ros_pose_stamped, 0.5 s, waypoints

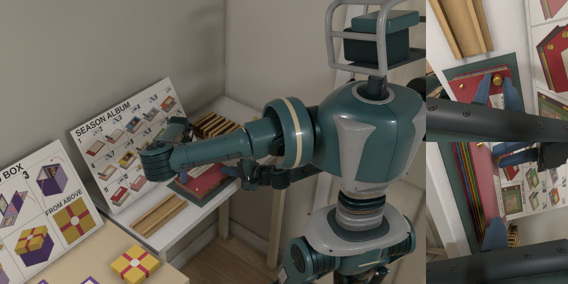R 342 281 43, 70 65 -29, 21 20 96, 0. L 343 431 48, 1 0 -100, 99 12 1, 23. Base. Camera -865 652 1155, 76 -21 -62, -26 -96 0
right_pose: {position: {x: 0.3422, y: 0.2809, z: 0.0429}, orientation: {x: 0.320, y: 0.736, z: 0.546, w: 0.240}}
right_gripper: {position: 0.0000}
left_pose: {position: {x: 0.3433, y: 0.4309, z: 0.0483}, orientation: {x: 0.663, y: 0.749, z: 0.002, w: 0.006}}
left_gripper: {position: 0.0228}
base: {forward: 0.0000, left: 0.0000, turn_left: 0.000}

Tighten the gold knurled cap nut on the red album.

right_pose: {position: {x: 0.3424, y: 0.2810, z: 0.0417}, orientation: {x: 0.320, y: 0.737, z: 0.545, w: 0.239}}
left_pose: {position: {x: 0.3434, y: 0.4313, z: 0.0474}, orientation: {x: 0.566, y: 0.824, z: -0.001, w: 0.007}}
base: {forward: 0.0001, left: 0.0000, turn_left: 0.000}
